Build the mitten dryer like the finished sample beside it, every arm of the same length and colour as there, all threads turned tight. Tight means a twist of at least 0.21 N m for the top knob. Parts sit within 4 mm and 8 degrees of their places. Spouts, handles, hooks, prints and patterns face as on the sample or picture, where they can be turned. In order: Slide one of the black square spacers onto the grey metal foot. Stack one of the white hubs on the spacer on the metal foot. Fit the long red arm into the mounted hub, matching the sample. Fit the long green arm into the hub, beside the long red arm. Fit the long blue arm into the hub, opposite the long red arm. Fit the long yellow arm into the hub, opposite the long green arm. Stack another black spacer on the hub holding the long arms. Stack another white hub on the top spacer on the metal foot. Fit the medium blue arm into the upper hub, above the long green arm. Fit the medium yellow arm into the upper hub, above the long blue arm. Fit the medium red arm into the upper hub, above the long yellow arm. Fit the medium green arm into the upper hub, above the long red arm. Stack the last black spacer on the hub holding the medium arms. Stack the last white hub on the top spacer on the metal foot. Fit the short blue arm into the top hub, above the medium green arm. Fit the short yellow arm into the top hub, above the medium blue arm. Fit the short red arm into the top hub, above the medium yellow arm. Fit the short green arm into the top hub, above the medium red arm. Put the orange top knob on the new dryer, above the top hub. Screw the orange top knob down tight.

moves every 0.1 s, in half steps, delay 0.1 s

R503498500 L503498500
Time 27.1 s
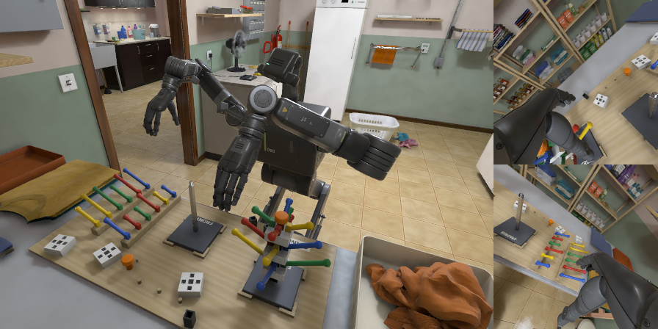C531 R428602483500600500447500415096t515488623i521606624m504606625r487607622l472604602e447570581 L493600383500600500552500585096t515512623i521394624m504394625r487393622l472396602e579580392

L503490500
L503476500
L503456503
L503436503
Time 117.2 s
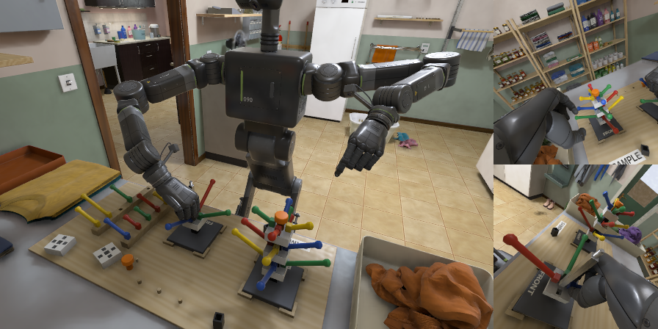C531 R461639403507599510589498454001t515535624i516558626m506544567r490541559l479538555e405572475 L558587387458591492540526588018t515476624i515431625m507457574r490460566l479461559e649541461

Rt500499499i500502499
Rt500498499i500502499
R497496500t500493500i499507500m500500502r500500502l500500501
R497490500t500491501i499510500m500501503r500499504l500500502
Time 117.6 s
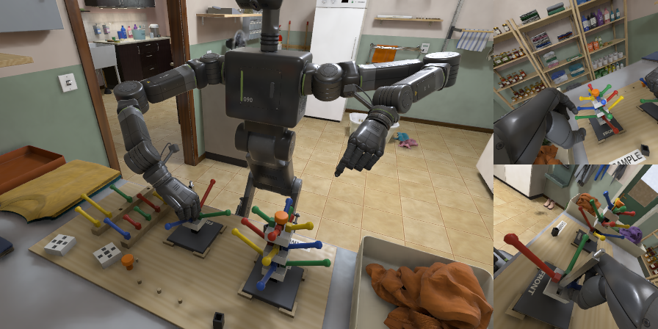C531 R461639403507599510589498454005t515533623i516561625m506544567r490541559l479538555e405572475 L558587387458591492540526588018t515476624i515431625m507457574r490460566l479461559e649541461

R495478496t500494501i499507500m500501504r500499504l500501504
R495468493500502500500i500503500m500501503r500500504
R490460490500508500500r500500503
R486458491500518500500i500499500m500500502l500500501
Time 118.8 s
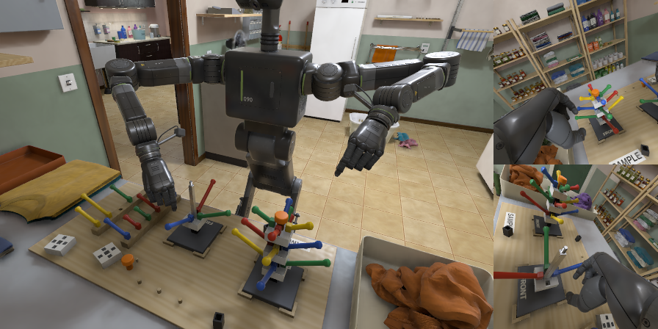C531 R446628405512599503538498408016t514525624i515569625m507544573r490540566l479539559e394557490 L558587387458591492540526588018t515476624i515431625m507457574r490460566l479461559e649541461

R390522533503548497500e479504566
R387524534503546497500e482506566
R387522534501546498500e486510561
R387524534501548498500e490512556
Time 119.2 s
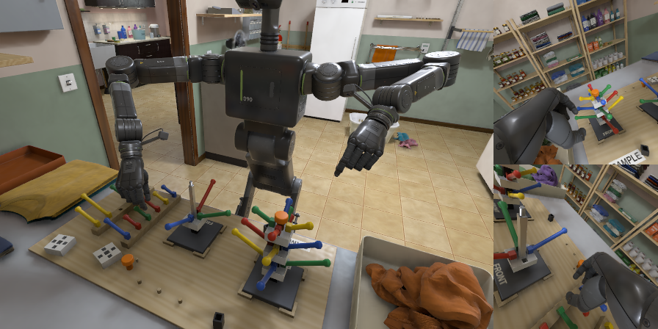C531 R424633411515599500504499400016t514525624i515569625m507544574r490540566l479539559e389557504 L558587388458591492540526588018t515476624i515431625m507457574r490460566l479461559e649541461

R390522533501548498500e493510546
R391522532501546498500
R403530529501540498500
R421530523500534497500
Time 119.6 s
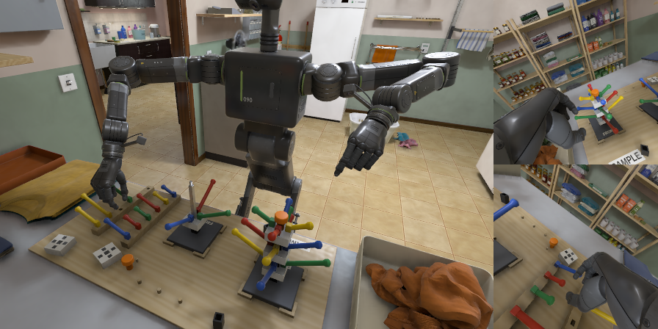C531 R401638418515599496471500404016t514525624i515569625m507544574r490540566l479539559e387559515 L558588388458591492540526588018t515476624i515431625m507457574r490460566l479461559e649542461

R446534515500522500500
R467532509500514500500
R487526503
R497518500
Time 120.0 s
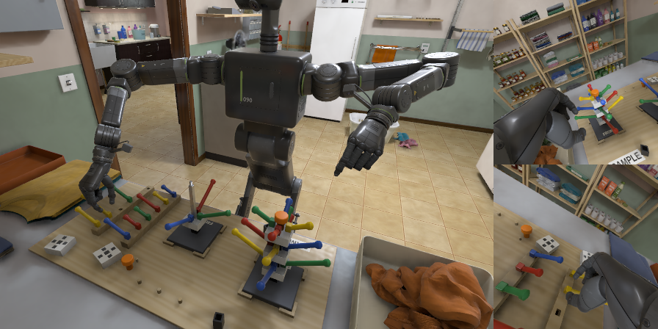C531 R388645422516599493454501411016t514525624i515569625m507544574r490540566l479539559e387563517 L558587388458591492540526588018t515476624i515431625m507457574r490460566l479461559e649542461

R500508500
hold
hold
hold
hold
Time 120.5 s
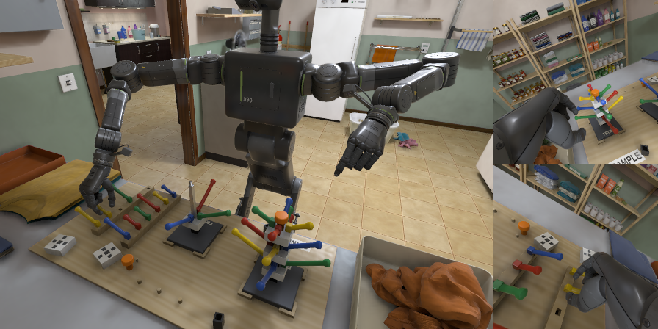C531 R388647422515599493454501411016t514525624i515569625m507544574r490540566l479539559e387564517 L558587388458591492540526588018t515476624i515431625m507457574r490460566l479461559e649542461

hold
R503500497
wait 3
R500504500t500505500i500495500
R499508502
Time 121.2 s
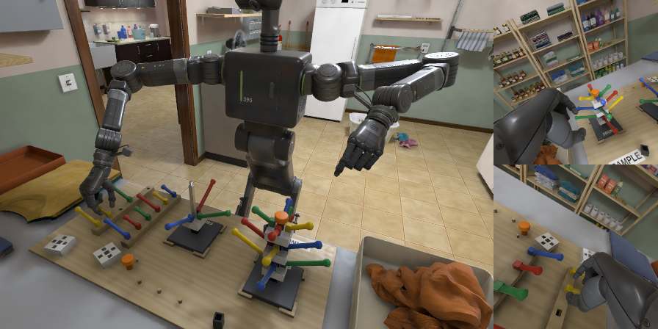C531 R388647421515599493454501411016t514525624i515569625m507544574r490540566l479539559e387564516 L558587388458591492540526588018t515476624i515431625m507457574r490460566l479461559e649542461

R500514503501502498500i500495500
R500520503t500504500i500495500
R500518503501502498500t500504500i500495500
R499512502i501495500
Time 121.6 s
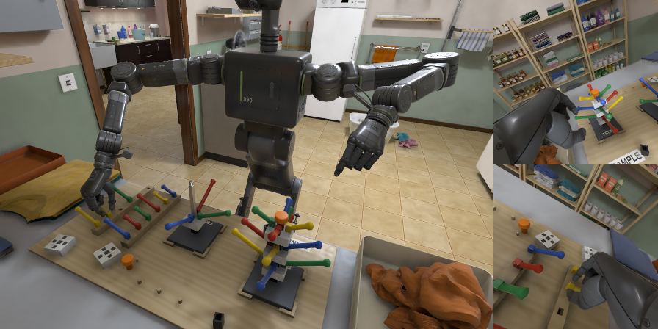C531 R388650422516598493453502412008t515530624i515563626m507544574r490540566l479539559e388565516 L558587388458591492540526588018t515476624i515431625m507457574r490460566l479461559e649542461

Rt501504500i501494500
R499502502t500502500i500499500
Rt501514495i502486494m500500499r500500499l500501499
Rt503528488i505472486m500500497r500500497l501500498
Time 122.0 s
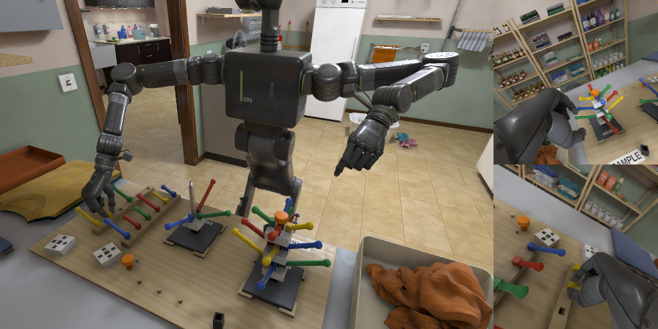C531 R388651422516598493453502412004t515533625i516559626m507544574r490540566l479539559e388566515 L558587388458591492540526588018t515476624i515431625m507457574r490460566l479461559e649542461

Rt505538480i508463478l501500497
Rt505536481m500500497r500500497l501500497
Rt505536481m500500497r500500497
Rm500500497r500500497l501500498
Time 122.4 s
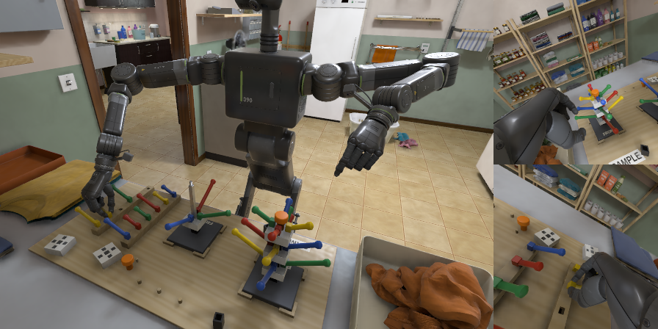C531 R388652422516598493452502412000t515536624i516558625m507544571r490540563l479539557e388566515 L558587388458591492540526588018t515476624i515431625m507457574r490460566l479461559e649542461

Ri508463478m500500497r500500497l500500498
Rl501499499
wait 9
R500494500
R500486500
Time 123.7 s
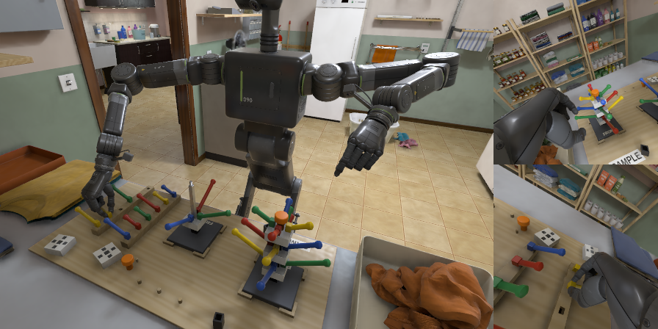C531 R388652422516598493452502412000t515536624i516558625m507544567r490540560l480538554e388566516 L558587388458591492540526588018t515476624i515431625m507457574r490460566l479461559e649542461

R500474500
R503464500e498480506
R514452499
R529446496
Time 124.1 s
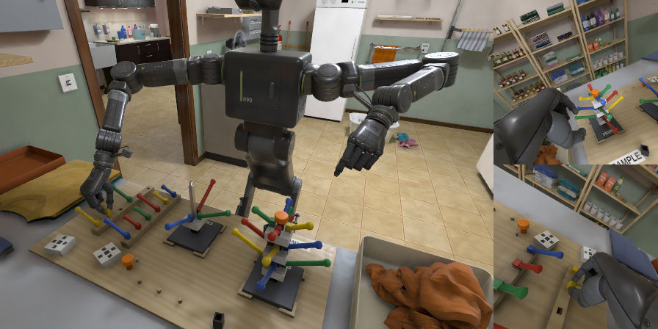C531 R388647422516598493452502412000t515536624i516558625m507544567r490540560l480538554e387564517 L558587388458591492540526588018t515476624i515431625m507457574r490460566l479461559e649542461

R549444491
R571444486
R592452483500500503500
R606462481e502492466
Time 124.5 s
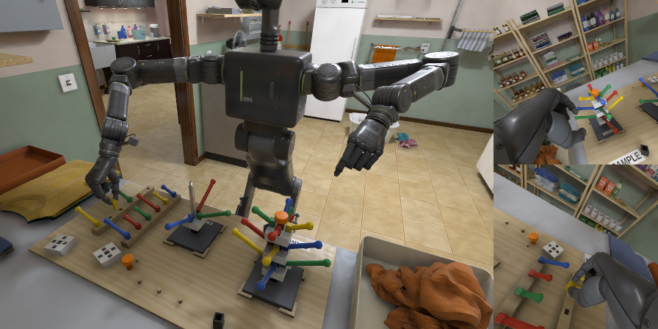C531 R398636421516598493452502412000t515536624i516558625m507544567r490540560l480538554e387560518 L558587388458591492540526588018t515476624i515431625m507457574r490460566l479461559e649541461

R613474479e506498448
R616482479502500501500e511500434
R619488479e514506426
R619488479500498503500e521508418
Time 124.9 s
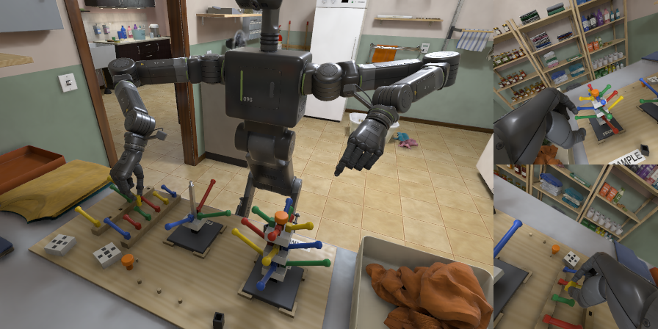C531 R420630417514599493452501412000t515536624i516558625m507544567r490540560l480538554e388560508 L558587388458591492540526588018t515476624i515431625m507457574r490460566l479461559e649541461

R616490479e527510414
R610492480e533510413
R595502482e537516421
R578508484e535514433
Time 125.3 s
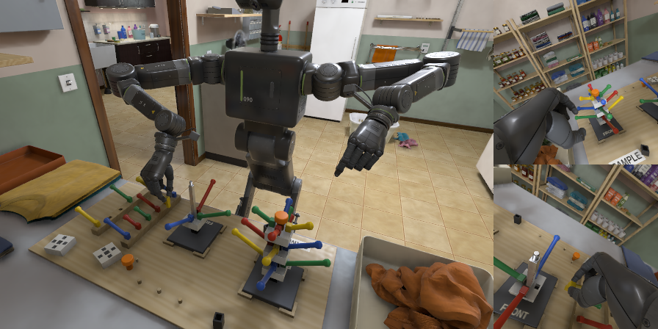C531 R444628413513599493453500412000t515536624i516558625m507544567r490540560l480538554e394562491 L558587387458591492540526588018t515476624i515431625m507457574r490460566l479461559e649541461

R551516488500500500500
R530518491
R514514496
R507510498500500500500
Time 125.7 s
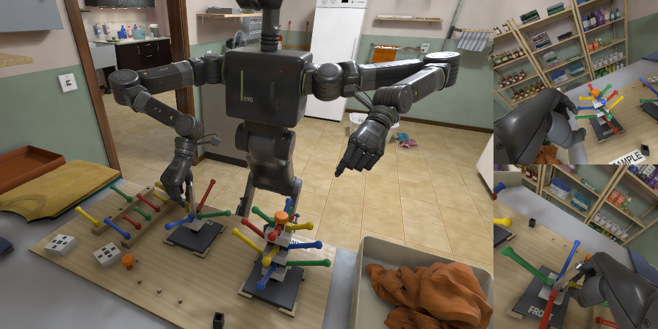C531 R457631410513599493453500412000t515536624i516558625m507544567r490540560l480538554e400565481 L558588387458591492540526588018t515476624i515431625m507457574r490460566l479461559e649541461

hold
hold
R497500500
hold
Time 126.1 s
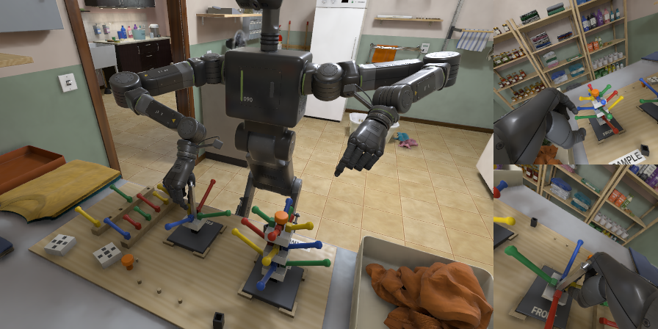C531 R458633409512599494453500412000t515536624i516558625m507544567r490540560l480538554e401566479 L558587387458591492540526588018t515476624i515431625m507457574r490460566l479461559e649541461

hold
hold
hold
R496498502
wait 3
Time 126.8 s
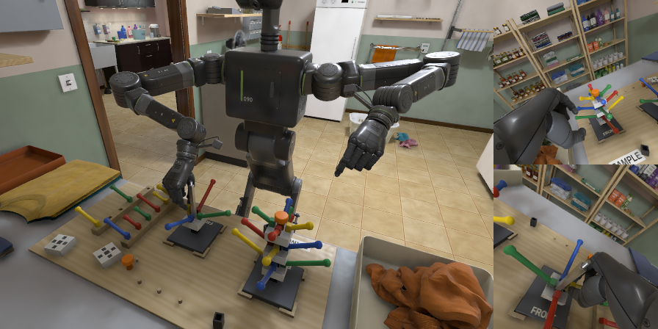C531 R458633409512599494453500412000t515536624i516558625m507544567r490540560l480538554e400566480 L558587387458591492540526588018t515476624i515431625m507457574r490460566l479461559e649541461

R497500503500500503500
R501502506501502506500
R502504504501502506500
R500506503
R499508502
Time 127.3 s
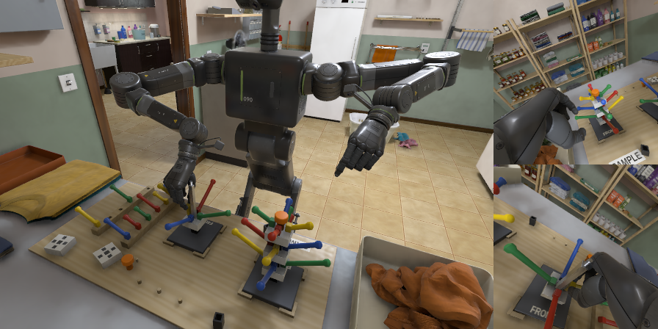C531 R458633410510599494452499412000t515536624i516558625m507544567r490540560l480538554e401566478 L558587387458591492540526588018t515476624i515431625m507457574r490460566l479461559e649541461

R499510502
R499510502
R497512503
R499514502
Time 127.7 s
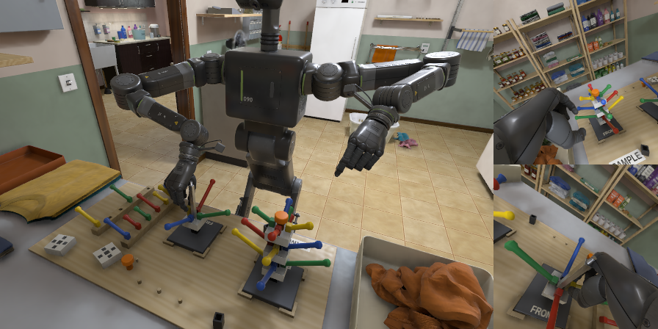C531 R458635410509599494452499412000t515536624i516558625m507544567r490540560l480538554e401567478 L558587387458591492540526588018t515476624i515431625m507457574r490460566l479461559e649541461

R497516500500500500500
R499516502
R497518503
R496518502
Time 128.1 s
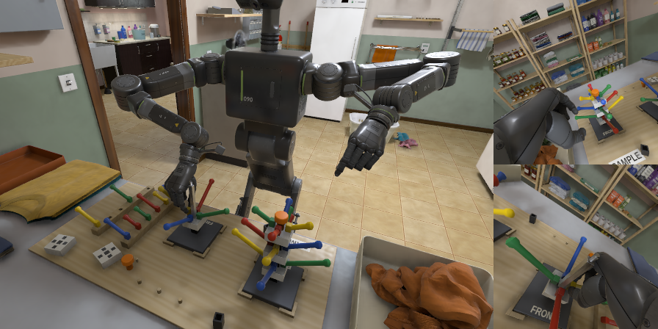C531 R458637410509599493452498412000t515536623i516558625m507544567r490540560l480538554e402569478 L558587388458590492540526588018t515476624i515431625m507457574r490460566l479461559e649541461

R497520500
R499518502501498498500
R499518502
R497520503
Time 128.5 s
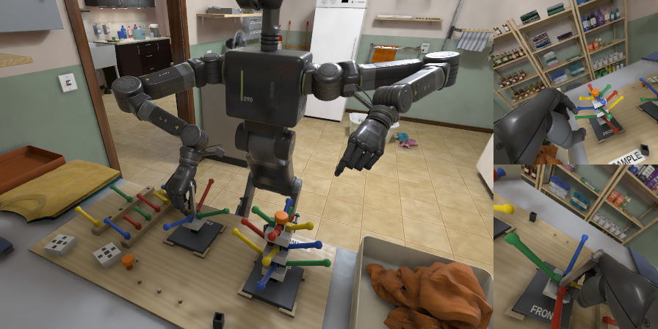C531 R458639410509599493452498412000t515536623i516558625m507544567r490540560l480538554e402570478 L558587388458591492540526588018t515476624i515431625m507457574r490460566l479461559e649541461

R499524502
R497500500
R500498500
R498502499500500500500
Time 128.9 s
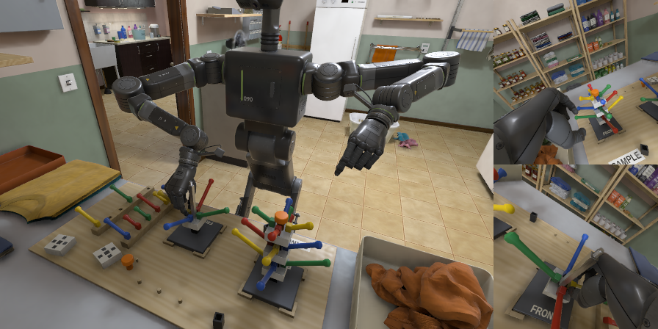C531 R458639410510599493453498412000t515536623i516558625m507544567r490540560l480538554e402570479 L558587388458590492540526588018t515476624i515431625m507457574r490460566l479461559e649541461

hold
hold
R499502502
hold
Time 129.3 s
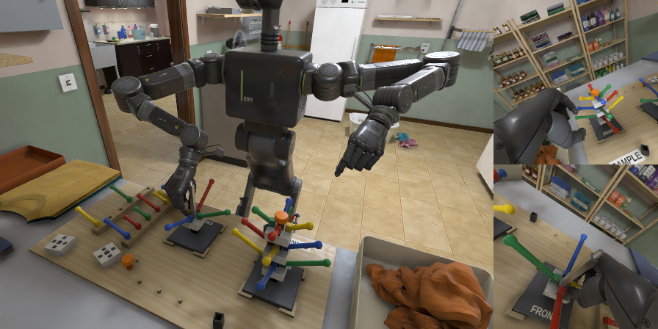C531 R458639410510599493453498412000t515536623i516558625m507544567r490540560l480538554e402570479 L558587388458591492540526588018t515476624i515431625m507457574r490460566l479461559e649541461

hold
R499500502t504529486i506469484l500499500 L495502503500508500500t500502500i500497500
Rt501512496i502487496l499500500 L492508506501518498500
Rt500499500i500501500l500501500 L490516510504532498500e500516484
